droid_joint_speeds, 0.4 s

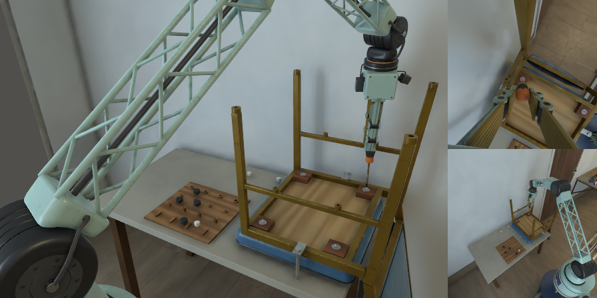R joints 65 49 72 3 56 52, 458 -867 292, 6 -4 -100, -88 46 -8, 32. Torso joints 46. Base. Camera -447 -189 803, 87 -20 -44, -25 -97 -6

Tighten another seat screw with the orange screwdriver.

[-0.01, -0.01, 0.02, -0.06, -0.01, -1.49, 1.00, 0.000, 0.000, 0.000, 0.000]
